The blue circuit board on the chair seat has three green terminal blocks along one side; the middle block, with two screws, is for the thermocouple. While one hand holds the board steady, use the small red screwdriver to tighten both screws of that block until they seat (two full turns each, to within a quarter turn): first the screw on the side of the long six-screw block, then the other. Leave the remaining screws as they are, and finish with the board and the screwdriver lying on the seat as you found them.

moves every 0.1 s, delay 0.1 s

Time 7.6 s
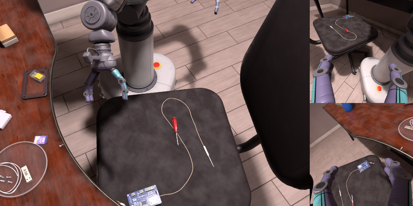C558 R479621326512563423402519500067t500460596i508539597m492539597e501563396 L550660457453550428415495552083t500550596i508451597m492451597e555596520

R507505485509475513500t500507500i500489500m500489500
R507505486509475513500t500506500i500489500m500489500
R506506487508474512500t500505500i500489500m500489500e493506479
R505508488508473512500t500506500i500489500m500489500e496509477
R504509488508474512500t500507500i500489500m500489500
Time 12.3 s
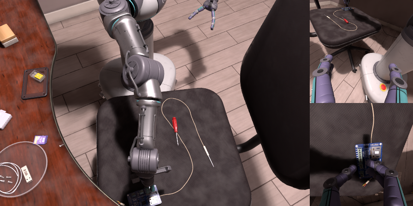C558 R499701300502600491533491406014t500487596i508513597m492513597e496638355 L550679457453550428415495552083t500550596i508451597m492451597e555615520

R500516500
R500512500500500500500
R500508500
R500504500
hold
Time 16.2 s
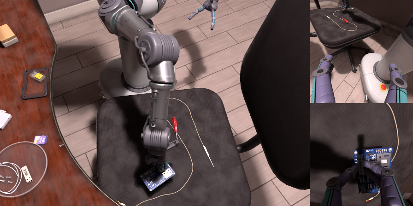C558 R510699320505600492564491423004t500491596i508506596m492506596e508617364 L550679457453550428415495552083t500550596i508451597m492451597e555615520

R518499535500483500500
R518500535500483500500
R518500534501483500500
R518500534500482500500
R518500535500482500500
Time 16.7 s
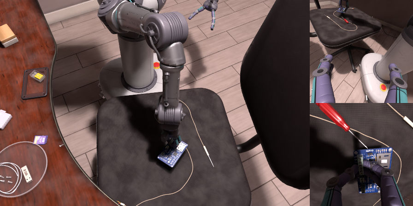C558 R520699340507600495585492449004t500491596i508506596m492506596e512609371 L550679457453550428415495552083t500550596i508451597m492451597e555615520

R519499534500483500500
R518499534500483500500
R518500534501483500500
R518500534501483500500
R518499534500482500500
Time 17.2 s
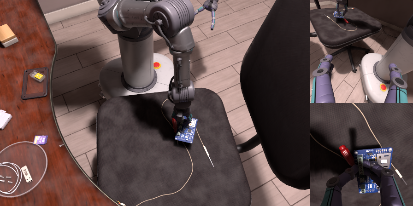C558 R530699359508600498598492480004t500491596i508506596m492506596e516605379 L550679457453550428415495552083t500550596i508451597m492451597e555615520

R518499534500483499500
R517500532500484499500
R516500529500485500500
R514500527500486500500
R512505522501489500500
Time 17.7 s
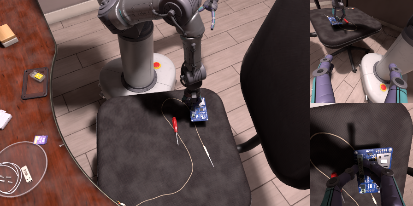C558 R539699377509600500599491511004t500491596i508506596m492506596e521604389 L550679457453550428415495552083t500550596i508451597m492451597e555615520

R509511517501492500500
R505514510500495500500
R502515503
R500513500
R500510500
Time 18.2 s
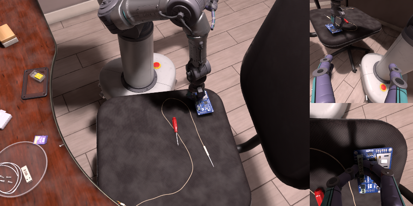C558 R542706383508600502597492522004t500491596i508506596m492506596e525610389 L550679457453550428415495552083t500550596i508451597m492451597e555615520

hold
hold
hold
R500500500t500512494i500492497m500492497
Rt500504498i500497499m500497499
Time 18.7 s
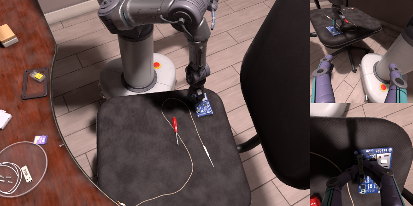C558 R542708383508600502597491521004t500491596i508507596m492506596e525611389 L550679457453550428415495552083t500550596i508451597m492451597e555615520

Rt500499500i500501500m500501500
hold
Rt500499500i500501500m500501500
Rt500498500i500501500m500501500
Rt500496500i500502500m500502500
hold
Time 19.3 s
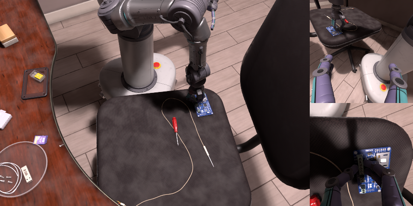C558 R542708383508600502597491521009t500489595i508509596m492509597e525611389 L550679457453550428415495552083t500550596i508451597m492451597e555615520

hold
Ri500502500m500502500
Ri500502500m500502500
Ri500502500m500502500
R500499500
R500497500i500501500m500501500
R500494500
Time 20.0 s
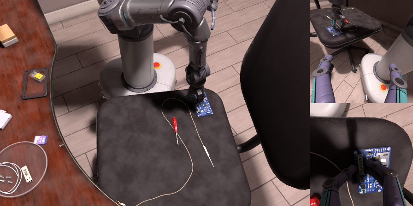C558 R542707383508600502597491521014t500486596i508512597m492512597e525611389 L550679457453550428415495552083t500550596i508451597m492451597e555615520

R500489500
R499485500
R499481500
R500480500e496484513
R500487500
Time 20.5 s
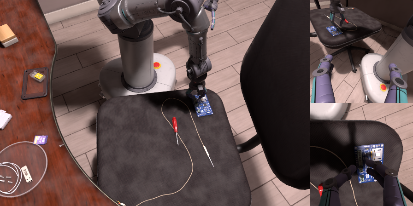C558 R542699383508600501597491521015t500486596i508512597m492512597e523604393 L550679457453550428415495552083t500550596i508451597m492451597e555615520

hold
hold
hold
R490497490499501503500t500496500i500505500m500505500
R480494480499502506500t500495500i500506500m500506500
R475492475499504507500
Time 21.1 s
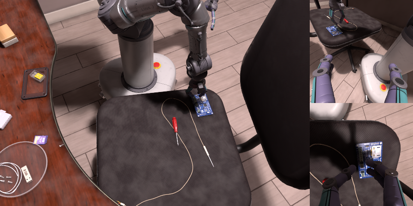C558 R539697380505600501598495520018t500484596i508514597m492514597e522602393 L550679457453550428415495552083t500550596i508451597m492451597e555615520

R473492473499505507500
R475493475499504507500
R478493478499504506500
R482494482499504505500
R485495485500503505500
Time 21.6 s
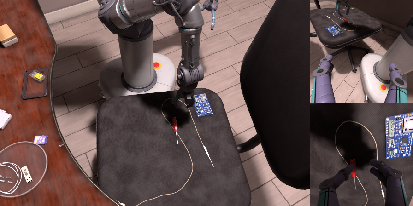C558 R526693366493600499599507512025t500481596i508518597m492518597e519600390 L550679457453550428415495552083t500550596i508451597m492451597e555615520

R488497488500502504500
R491498492500502503500
R496498496
R499499498
hold
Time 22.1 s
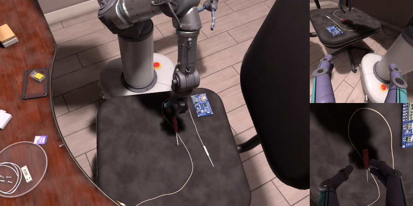C558 R521692362488599499599512509026t500481596i508518597m492518597e519601388 L550679457453550428415495552083t500550596i508451597m492451597e555615520

hold
R501512500
R501524499
R501527498499499500500
R502525498
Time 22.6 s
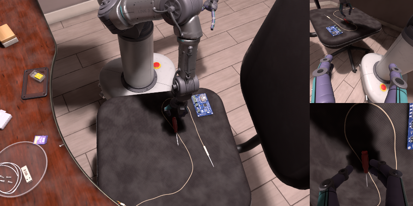C558 R522700361488599499599512509026t500481596i508518597m492518597e521607385 L550679457453550428415495552083t500550596i508451597m492451597e555615520

R501522499
R500518499
R500512500
R500508500
R500504500
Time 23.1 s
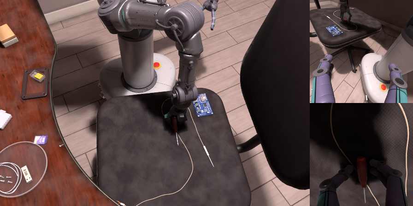C558 R522709361488599498599512510025t500481596i508518596m492518596e523614381 L550679457453550428415495552083t500550596i508451597m492451597e555615520

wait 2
R500502501t500503501i500498501m500498501
Rt500504501i500496501m500496501
Rt500505501
Rt500506499i500496500m500496500
Rt500507499i500495500m500495500
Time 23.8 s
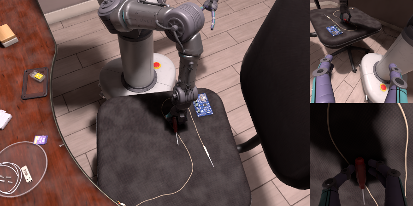C558 R522709361488599498599512510018t500485597i508515597m492515597e523614381 L550679457453550428415495552083t500550596i508451597m492451597e555615520

Rt500506499m500495500
R499502500t500505500i500496500m500496500
Rt500502499i500499500m500499500
Rt500507496i500495498m500495498
Rt500512494i500491497m500491497
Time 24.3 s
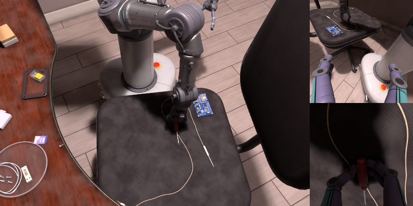C558 R522709361488599498599512510012t500490596i508513596m492513597e523615381 L550679457453550428415495552083t500550596i508451597m492451597e555615520

Rt500513493i500490496m500490496
Rt500512494i500490497
Rm500490497
hold
R499499500 Lt500498500i500502500m500502500
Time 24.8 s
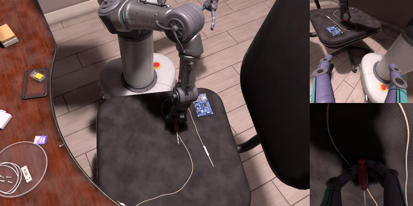C558 R522709361488599498599512510009t500491595i508512596m492512596e523615381 L550679457453550428415495552083t500550596i508451597m492451597e555615520

R499487500 Lt500495500i500505500m500505500
R500472501501500500500e497478512 Lt500492500i500508500m500508500
R502460503505502500500e494470516 Lt500490500i500510500m500510500
R504456505509504500500 Lt500489500i500511500m500511500
R508466508517508500500 Lt500492500i500511500m500511500
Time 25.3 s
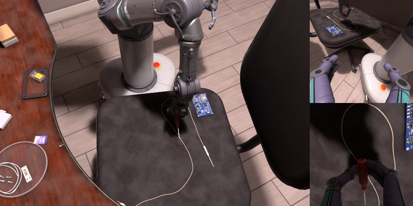C558 R523693362488599506599511508009t500491595i508512596m492512596e520603387 L550679457453550428415495552065t500539596i508462597m492462597e555615520

R511479512524512500500 Lt500493500i500511500m500511500
R512487513526513500500 Lt500495500i500511500m500511500
R512490514527513499500 Lt500495500i500511500m500511500
R513492515527513498500 Lt500494500i500505500m500505500
R513492515527513498500 L500499498501499499500t500492500i500505500m500505500
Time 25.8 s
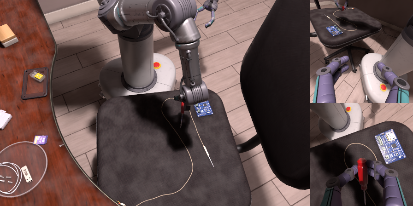C558 R530685370496584553599511489009t500491595i508512596m492512596e515605377 L550679457453550428415495552041t500530596i508477597m492477597e555615520

R512492515526513497500e493515482 L499497490505497496500t500492500
R511492514526514496500 L498495479509493493500t500497499i500506499m500506499
R512492515526515496500 L498493471510489490500t500485496i500514496m500514496
R512492515525515496500 L498492466509487488500t500498500i500499500m500499500
R512493515524515495500 L497491463506484488500i500496501m500496501
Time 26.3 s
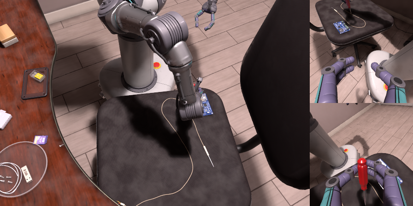C558 R537680379519548585594516470009t500491595i508512596m492512596e510613367 L550677445472566431408501538019t500517595i508487595m492487595e554607511

R511493515524516494500 L497491462503482488500
R511492516524517493500 L497492462499482489500
R512492516523517493500e492515490 L497493463495482490500
R512493516522517493500e495515493 L498493467492483492500
R511493516520517493500e493517492 L499493471490484494500
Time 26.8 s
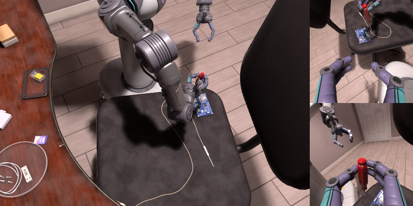C558 R544676388551504586583523450009t500491595i508512596m492512596e505622361 L549672424509566425402520506030t500521596i508480597m492480597e558614501

R509493514517516493500t500511495i500490496m500490496e493516493 L499494474489486496500
R508494513515515493500 L499495477489488498500
R508495512513513493500 L499496481490490499500
R507495510511512494500 L500497484491492499500
R506496509509510495500 L500498488492494500500
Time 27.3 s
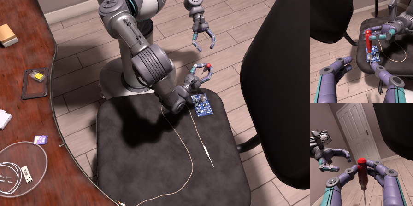C558 R549672394571474566571530436009t500491595i508512596m492512596e502630358 L549669412528550418404522481030t500521596i508480597m492480597e561627492

R505497508508508496500 L499498491494496500500
R504497506506507497500 L499499495497498500500
R503498504504505498500
R501499502502503499500
R500499501
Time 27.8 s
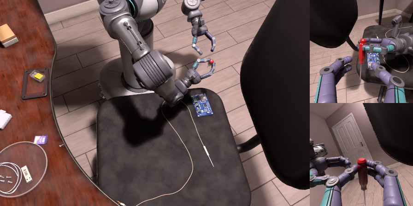C558 R551671397576465554565533431009t500491595i508512596m492512596e503635358 L549669409532545417405521476030t500521596i508480597m492480597e561630490

hold
hold
L503504492501500500500
L505509484
L505510483
L505508486501500501500
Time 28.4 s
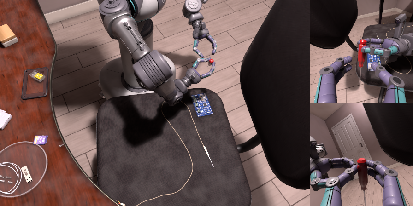C558 R551671397576465554564533431009t500491595i508512596m492512596e503634358 L550672405531546417405521476030t500521596i508480597m492480597e560632486

L504506489
L503504492
L501502495
hold
hold
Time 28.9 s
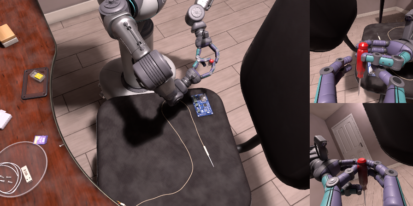C558 R551671397576465554564533431009t500491595i508512596m492512596e503634358 L552674400531547417405520476030t500521596i508480597m492480597e559633483

hold
Lt500496500i500504500m500504500
Lt500495500i500505500m500505500
Lt500494500i500505500m500505500
Lt500494500i500506500m500506500
Lt500494500i500506500m500506500
Lt500494500i500506500m500506500
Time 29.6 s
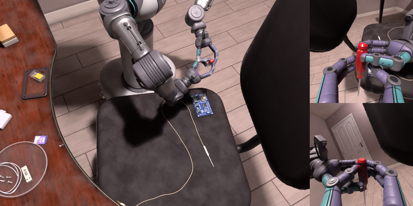C558 R551671397576465554564533431009t500491595i508512596m492512596e503634358 L552674400531547417405520476016t500514596i508486597m492486597e559633483

Lt500494500i500506500m500506500
Lt500499499i500506499m500501499
Lt500496498i500504498m500504498
Lt500490496i500507497m500508497
Lt500485493i500510496m500511496
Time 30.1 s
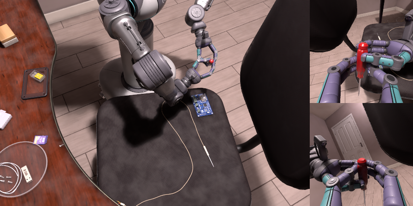C558 R551671397576465554564533431009t500491595i508512596m492512596e503634358 L552674400531547417405520476011t500512596i508489597m492489597e559633483

Lt500484492i500512495m500512495
Lt500485493
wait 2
Rt500505498i500495498m500495498
Rt500499500i500499500m500499500
Ri500501500m500501500
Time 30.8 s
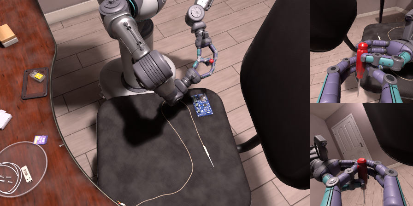C558 R551671397576465554564533431010t500490596i508512596m492512596e503634358 L552674400531547417405520476010t500510596i508489597m492490597e559633483

hold
Rt500500499i500501500m500502500
Rt500499500i500501500m500502500
Rt500495500i500505500m500506501
Rt500493500i500506500m500509501
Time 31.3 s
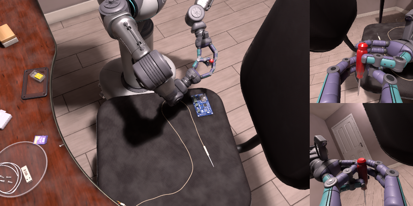C558 R551671397576465554564533431015t500488596i508514596m492513596e503634358 L552674400531547417405520476010t500510596i508489597m492490597e559633483

Ri500504500m500510501
Rt500496500m500504500
Rm500499500
hold
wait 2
R497501498
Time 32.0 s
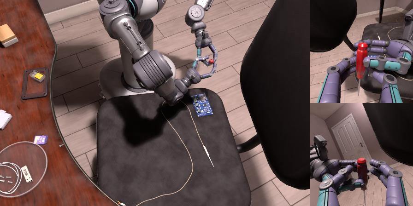C558 R551671397576465554564533431026t500481596i508518597m492519597e503634358 L552674400531547417405520476009t500510596i508489597m492490597e559633483

R493503495
R488505492
R484507490
R484507490
R488505492
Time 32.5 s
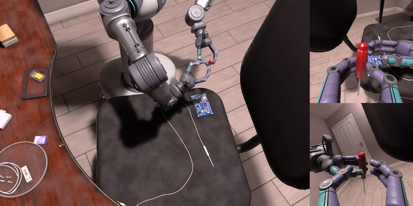C558 R544673393576465554565533431026t500481596i508518597m492519597e499636356 L552674400531547417405520476009t500510596i508489597m492490597e559633483

R493503494502496502500
R498499497505490505500
R502496499508485509500
R503495499509482512500
R503494498509480515500e512487506
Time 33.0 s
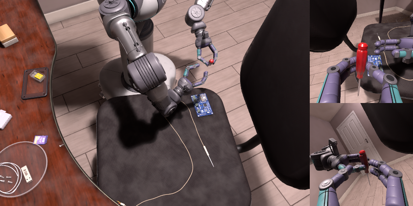C558 R543673391568468566572548450026t500481596i508518597m492519597e500634357 L552674400531547417405520476009t500510596i508489597m492490597e559633483

R503494499509478518500
R503494499507478520500
R503493498505479522500
R504493499504481523500
R504493499502482525500
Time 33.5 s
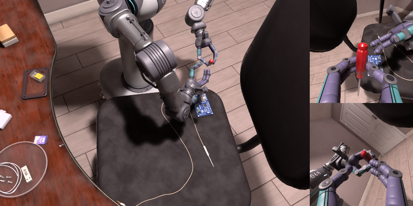C558 R545670390547482586559579484026t500481596i508518597m492519597e506626361 L552674400531547417405520476009t500510596i508489597m492490597e559633483

R504493499500484526500
R503493499498486526500
R503492499497488527500e514485515
R504492499495490528500
R504493499493492529500
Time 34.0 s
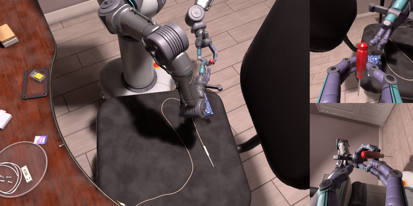C558 R547666390527506596516598490026t500481596i508518597m492519597e513617369 L552674400531547417405520476009t500510596i508489597m492490597e559633483

R503493499491494529500
R503492499490497528500
R504492499488500528500
R503493500487502527500
R503493500486504526500
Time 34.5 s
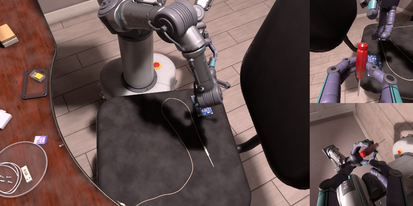C558 R548663389511537592465588469026t500481596i508518597m492519597e518608379 L552674400531547417405520476009t500510596i508489597m492490597e559633483

R503492500485507525500
R503492500484510524500e507485528
R503493500484512523500e507487529
R503493500484513520500e505489528
R502494500485514517500
